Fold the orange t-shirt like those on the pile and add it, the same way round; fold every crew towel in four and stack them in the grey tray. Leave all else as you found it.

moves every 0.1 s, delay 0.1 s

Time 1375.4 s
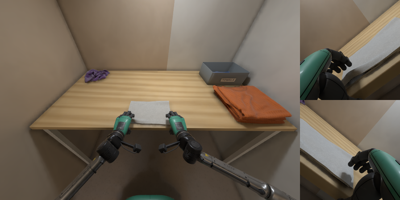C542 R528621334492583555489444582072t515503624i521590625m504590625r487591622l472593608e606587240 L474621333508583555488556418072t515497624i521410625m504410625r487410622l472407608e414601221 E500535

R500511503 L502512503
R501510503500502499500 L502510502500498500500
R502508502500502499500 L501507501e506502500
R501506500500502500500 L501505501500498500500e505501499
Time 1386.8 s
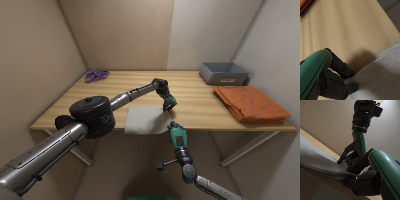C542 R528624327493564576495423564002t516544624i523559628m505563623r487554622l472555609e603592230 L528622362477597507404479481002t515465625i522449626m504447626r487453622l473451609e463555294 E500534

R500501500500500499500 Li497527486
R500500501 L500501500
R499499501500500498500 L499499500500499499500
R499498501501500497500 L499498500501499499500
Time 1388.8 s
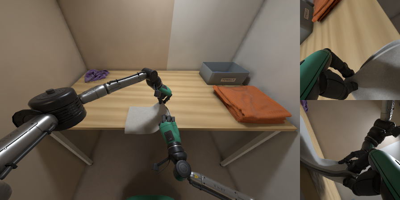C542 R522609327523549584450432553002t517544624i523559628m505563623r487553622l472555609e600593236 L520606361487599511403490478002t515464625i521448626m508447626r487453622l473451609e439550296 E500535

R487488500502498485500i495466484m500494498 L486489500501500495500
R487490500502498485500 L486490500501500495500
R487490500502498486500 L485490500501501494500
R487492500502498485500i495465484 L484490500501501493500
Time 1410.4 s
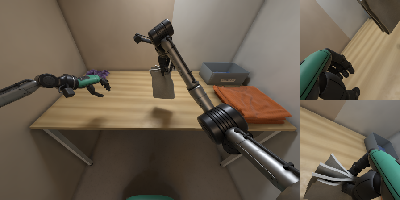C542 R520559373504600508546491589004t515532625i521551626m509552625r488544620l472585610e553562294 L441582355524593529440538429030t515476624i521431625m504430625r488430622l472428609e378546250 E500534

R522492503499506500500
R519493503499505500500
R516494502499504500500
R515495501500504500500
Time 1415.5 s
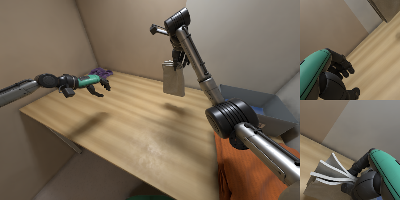C542 R535554375504600505557493582004t516532625i521551626m509552625r488543620l472585610e558558295 L441582355524593529440538429030t515476624i521431625m504430625r488430622l472428609e378546250 E500535

hold
R501500500
hold
hold
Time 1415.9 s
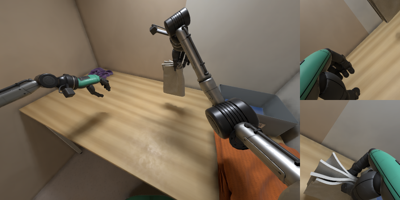C542 R535554375504600505557493582004t516532625i521551626m509552625r488543620l472585610e558558295 L441582355524593529440538429030t515476624i521431625m504430625r488430622l472428609e378546249 E500535

hold
E494500
E474500
E442501
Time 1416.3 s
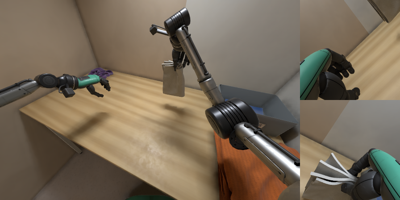C542 R535554375504600505557493582004t516532625i521551626m509552625r488543620l472585610e558558295 L440582355524593529441538429030t515476624i521431625m504430625r488430622l472428609e378546249 E500534

E408502
E382503
E374503
E384503
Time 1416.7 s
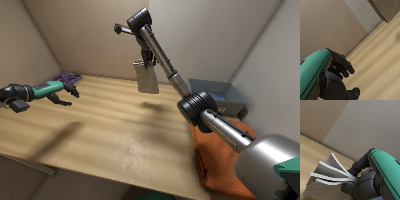C542 R499554379503600506536493593004t516532625i521551626m509552625r488543620l472585610e540558307 L412582337517593534459538417030t515476624i521431625m504430625r488430622l472428609e376546220 E486535

E412502
hold
hold
hold
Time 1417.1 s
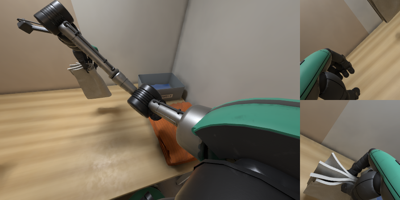C541 R430555361500600507489493599004t516532625i521551626m509552625r488543620l472585610e499559316 L372582284499593538502538407030t515476624i521431625m504430625r488430622l472428609e394547163 E459535

hold
hold
hold
hold
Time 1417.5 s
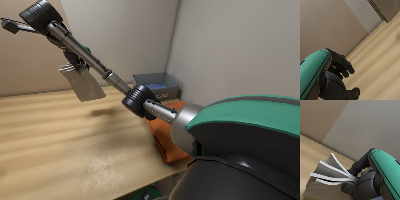C540 R426555359500600507486493599004t516532625i521551626m509552625r488543620l472585610e497559316 L370582280498593538504538408030t515476624i521431625m504430625r488430622l472428609e396547160 E457535

hold
R501499500
R502498502500501500500
R504497504500503500500
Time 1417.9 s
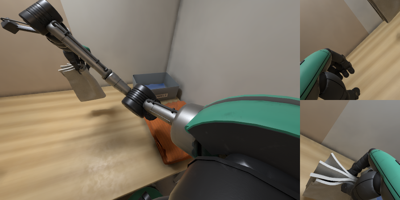C540 R426555359500600507486493599004t516532625i521551626m509552625r488543620l472585610e497559316 L370582280498593538505538408030t515476624i521431625m504430625r488430622l472428609e396547160 E457535

R506496505499504501500
R509495507499505501500
R511493509499506501500
R513492512499508501500
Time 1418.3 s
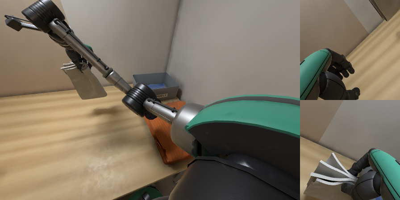C540 R428554360499600506490494599004t515532625i521551626m509552625r488543620l472585610e497558316 L370582280498593538505538408030t515476624i521431625m504430625r488430622l472428609e396547160 E457535

R514491513499509501500
R516490515499511501500e488500489
R519490517499512501500e482502483
R522492518498513501500e484499485
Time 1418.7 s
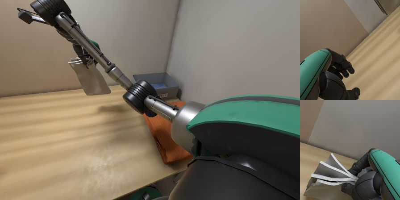C540 R433550366498600505502495600004t515532625i521551626m509552625r488544620l472585610e496556316 L370582280498593538505538408030t515476624i521431625m504430625r488430622l472428609e396547160 E457535

R524490520498514501500e490494492
R526490521498515501500e492490496
R527491521498516501500e495489499
R527490521499516501500e498487502
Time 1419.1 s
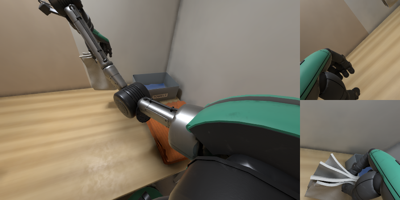C540 R442546373496600503521498598004t514532625i521551626m509552625r488544620l472585610e491554312 L370582280498593538505538408030t515476624i521431625m504430625r488430622l472428609e396547160 E457535

R527491521500516502500e500488504
R528491521500516502500e503487506
R528493521500516502500e504487508
R528492522500516502500e506485509
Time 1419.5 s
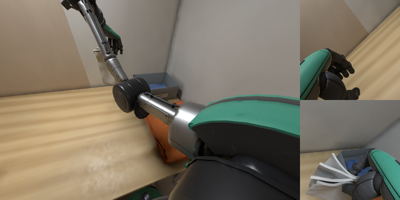C540 R454542383494600502545501589004t513532625i521550626m509553625r488544620l472585610e491549314 L370582280498593538505538408030t515476624i521431625m504430625r488430622l472428609e396547160 E457535

R529493522500516502500e507486510
R529492521500516502500
R529495520500516501500t508546475
R530495519500516502500
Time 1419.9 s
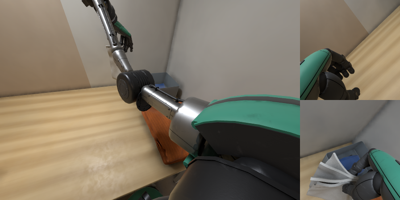C540 R464540391492600503562503579004t513532625i521550626m509553625r488544620l472585610e494543318 L370582280498593538505538408030t515476624i521431625m504430625r488430622l472428609e396547160 E457535

R531496518500515502500
R531498517500514501500
R531500516500512500500
R531500516500511500500
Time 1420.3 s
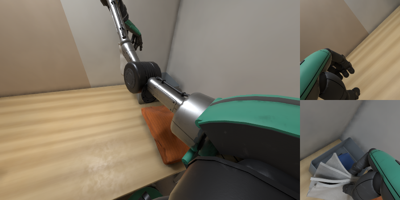C540 R478538400490599505579505562004t512532625i521550626m509553626r488545620l472585610e499538322 L370582280498593538504538408030t515476624i521431625m504430625r488430622l472428609e396547160 E457535

R531501516500510500500
R532502516501510500500
R532503516501509499500
R532503515501509499500
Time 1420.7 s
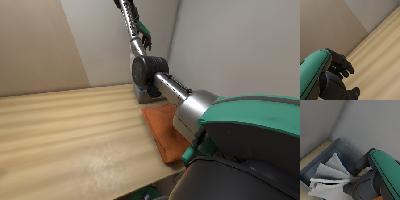C540 R491539407491599507587505549004t511532625i521550625m509553626r488545620l472585610e504535326 L370582280498593538505538408030t515476624i521431625m504430625r488430622l472428609e396547160 E457535

R532503515500509499500
R532504514501509499500
R531505513501507499500
R530507512502505498500
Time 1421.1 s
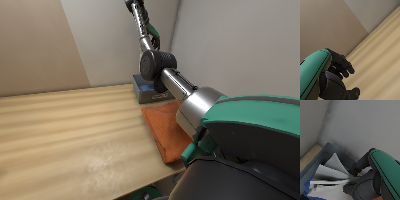C540 R504541413493599508593503538004t511532625i521550625m509553626r488545620l472585610e510532329 L370582280498593538505538408030t515476624i521431625m504430625r488430622l472428609e396547160 E457535

R529508512502504498500
R527510510502503497500e508509505
R525510509501502497500e507509503
R521510507501502498500e506508503
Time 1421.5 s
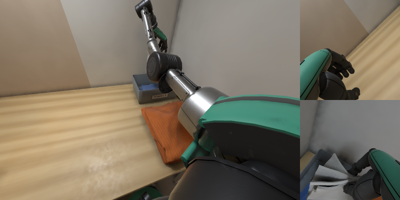C540 R516544419497599511595500532004t510533625i521549625m509554626r488545621l472585610e515534332 L370582280498593538505538408030t515476624i521431625m504430625r488430622l472428609e396547160 E457535

R519510507501502498500
R517508506502502498500
R515508505
R511506503501501499500
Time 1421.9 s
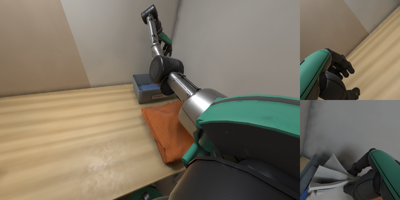C540 R523548421500599512595497530004t510533624i521550625m509554626r488546621l472585610e518538333 L370582280498593538505538408030t515476624i521431625m504430625r488430622l472428609e396547160 E457535

R508504502
R506503502
R504501501500501500500
hold
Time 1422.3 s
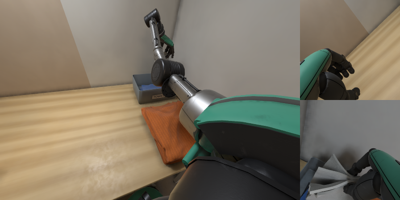C540 R528550423501599513596495529004t510533624i521550625m509554626r488546621l472585610e520540333 L370582280498593538505538407030t515476624i521431625m504430625r488430622l472428609e396547160 E457535

hold
hold
R500500500
hold
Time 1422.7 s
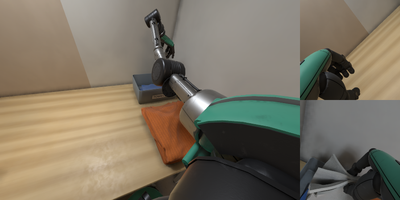C540 R529551423501599513596495528004t510533624i521550625m509554626r488546621l472585610e520539333 L370582280498593538505538407030t515476624i521431625m504430625r488430622l472428609e396547160 E457535

hold
R500500500
hold
hold
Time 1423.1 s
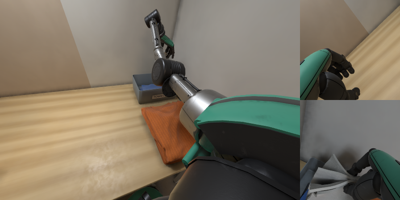C540 R528551423501599513596495528004t510533624i521550625m509554626r488546621l472585610e520539333 L370582280498593538504538407030t515476624i521431625m504430625r488430622l472428609e396547160 E457535

hold
hold
hold
hold
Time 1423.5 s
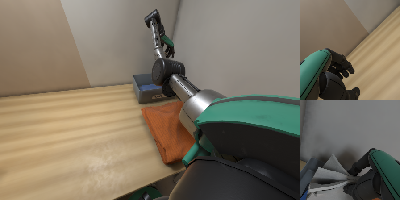C540 R528551423501599513596495528004t510533624i521550625m509554626r488546621l472585610e520539333 L370582280498593538505538407030t515476624i521431625m504430625r488430622l472428609e396547160 E457535

hold
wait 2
R501500500
R503501501501500499500
R504502501
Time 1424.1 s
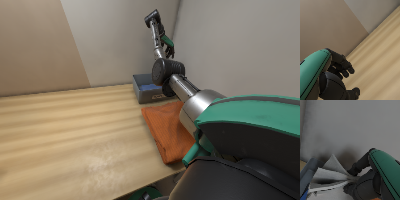C540 R528551423501599513596495528004t510533624i521550625m509554626r488546621l472585610e520539333 L370582280498593538505538407030t515476624i521431625m504430625r488430622l472428609e396547160 E457535

R505503502
R507503502500501499500
R508504503500501498500
R509505503501501498500
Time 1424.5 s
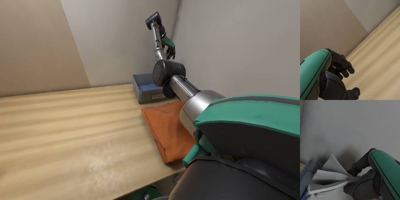C540 R531552424503599513596493527004t510533624i521550625m509554626r488546621l472585610e521540333 L370582280498593538505538408030t515476624i521431625m504430625r488430622l472428609e396547160 E457535

R509507504501501498500
R510508504501501498500
R510509504501501497500
R509509504
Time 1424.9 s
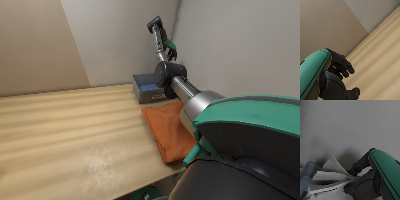C540 R535556426507599514596490526004t510533624i521550625m509554626r488546621l472585610e522542334 L370582280498593538505538408030t515476624i521431625m504430625r488430622l472428609e396547160 E457535

R508510504501500497500
R508510503501501497500
R509510503
R509511503501500498500
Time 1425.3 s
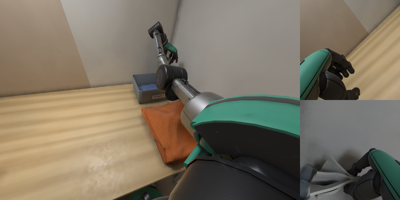C540 R538559427510598515596486525004t510533624i521550625m509554626r487546621l472585610e524544334 L370582280498593538505538407030t515476624i521431625m504430625r488430622l472428609e396547160 E457535

R508512502
R506513501500500498500
R504513501500501498500
R501514500501501498500
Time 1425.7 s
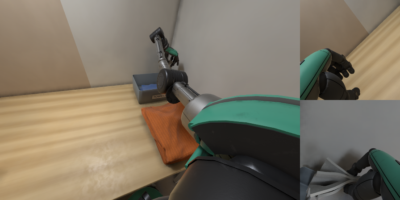C540 R542565428513598516595483525004t510533624i521550625m509554626r487546621l472585610e525548334 L370582280498593538504538407030t515476624i521431625m504430625r488430622l472428609e395547160 E457535

R499513500
R497511499501500499500
R494507497500500499500
R490505496
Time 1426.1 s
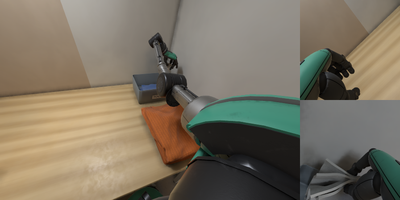C540 R541570428515597517595481524004t510533624i521550625m509554626r487546621l472585610e525551333 L370582280498593538504538407030t515476624i521431625m504430625r488430622l472428609e396547160 E457535

R486503495
R485503495
R485503495
R487504495
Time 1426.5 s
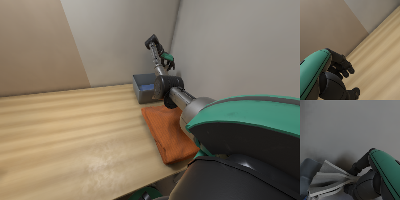C540 R536572427515597516595481524004t510533624i521550625m509554626r487546621l472585610e523553332 L370582280498593538505538407030t515476624i521431625m504430625r488430622l472428609e396547160 E457535

R489504496499500500500
R490504496
R492504497
R493504497
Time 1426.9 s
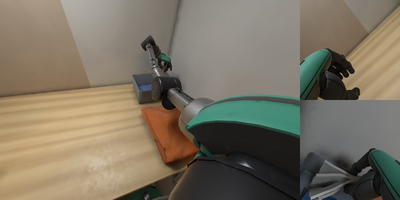C540 R531574425515598515595481524004t510533624i521550625m509554626r487546621l472585610e521554331 L370582280498593538504538407030t515476624i521431625m504430625r488430622l472428609e396547160 E457535

R495503498
R496502498
R497501499499500500500
hold
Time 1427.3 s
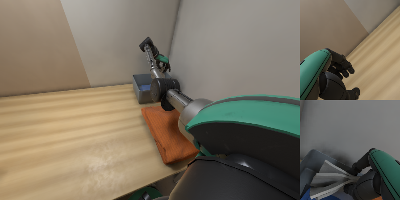C540 R529575424515598515595481524004t510533624i521550625m509554626r487546621l472585610e520555330 L370582280498593538505538407030t515476624i521431625m504430625r488430622l472428609e396547160 E457535

R500500500
hold
hold
hold
hold
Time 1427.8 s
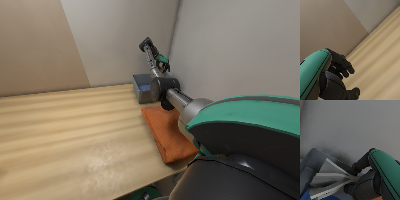C540 R529575424515598515595481525004t510533624i521550625m509554626r487546621l472585610e520555331 L370582280498593538505538407030t515476624i521431625m504430625r488430622l472428609e396547160 E457535

hold
R500499499
hold
hold
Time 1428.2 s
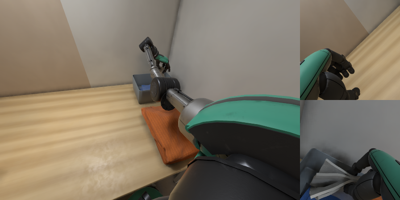C540 R529575424515598515595481525004t510533624i521550625m509554626r487546621l472585610e520555331 L370582280498593538505538407030t515476624i521431625m504430625r488430622l472428609e396547160 E457535

R500499500
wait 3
R499500499
R498500499
R496502499
R495503498
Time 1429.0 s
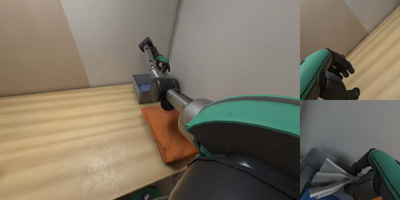C540 R528575424515598515595481525004t510533624i521550625m509554626r487546621l472585610e519555330 L370582280498593538504538407030t515476624i521431625m504430625r488430622l472428609e396547160 E457535

R493505497
R491507496499500499500
R490509496
R488510496
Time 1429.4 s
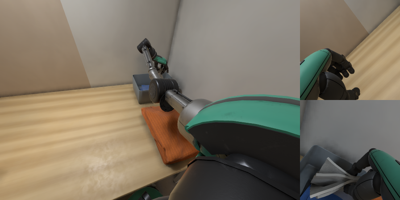C540 R525578423516598514595481525004t510533624i521550625m509554626r487546621l472585610e518556330 L370582280498593538505538407030t515476624i521431625m504430625r488430622l472428609e396547160 E457535

R488511496
R488512495499499500500
R489512496
R488512496499499501500
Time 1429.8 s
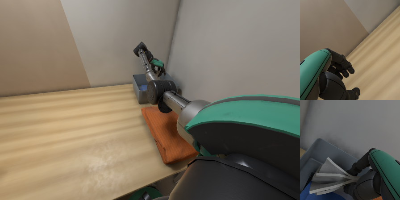C540 R521582421516598513595481525004t510533624i521550625m509554626r487546621l472585610e516557329 L370582280498593538505538407030t515476624i521431625m504430625r488430622l472428609e396547160 E457535

R488512496
R489513496499499501500
R490513496499499501500
R490513496498499501500
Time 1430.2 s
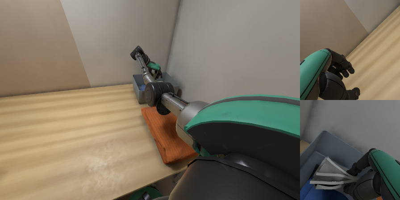C540 R516588419515598512595482526004t510533624i521550625m509554626r487546621l472585610e514559327 L370582280498593538505538407030t515476624i521431625m504430625r488430622l472428609e396547160 E457535

R489513496
R489512496499499502500
R489513496499499502500
R490513496499499502500
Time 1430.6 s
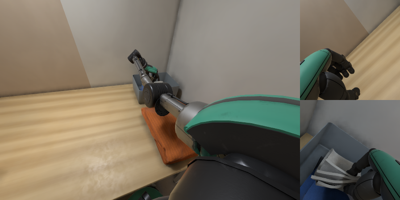C540 R512592418514598511595483528004t510533624i521550625m509554626r487546621l472585610e513559326 L370582280498593538504538407030t515476624i521431625m504430625r488430622l472428609e396547160 E457535

R489513496499499501500
R490513496498499501500
R491511497498499501500
R493510497499499501500
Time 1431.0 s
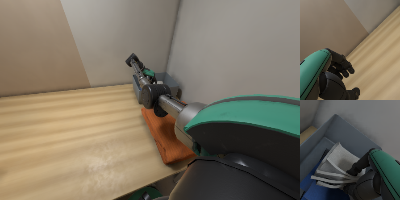C540 R507599416512599509594486530004t510533624i521550625m509554626r487546621l472585610e511559325 L370582280498593538504538407030t515476624i521431625m504430625r488430622l472428609e396547160 E457535

R495508497499499501500
R496506498
R497504499
R498502499
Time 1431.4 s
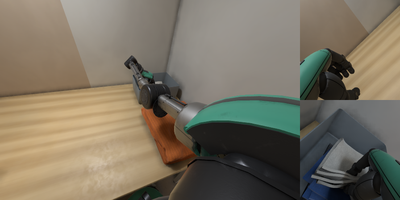C540 R505602415511599507594488531004t510533625i521549625m509554626r487546621l472585610e511559325 L370582280498593538505538407030t515476624i521431625m504430625r488430622l472428609e396547160 E457535

R499501499
hold
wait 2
R499501499t510541479i497479489m496487493r501498499l500499500
R497503499t507522492i499495497m495498497r500509501l500495500
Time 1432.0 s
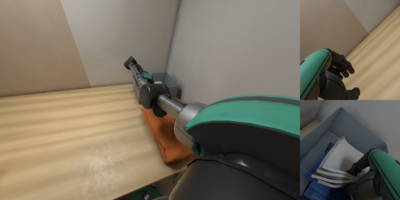C540 R504603415511599507594488531004t510533625i521549625m509554626r487546621l472585610e510559325 L370582280498593538504538408030t515476624i521431625m504430625r488430622l472428609e396547160 E457535

R496504498t505498499i500517501m496512499r499518501l500492500
R496503498t505488500i499517500m497517500r499520501l500494500
Rt505485500i499520499m498516499r501516499l500496500
R498499499t503487500i499514498r501511499l501497499
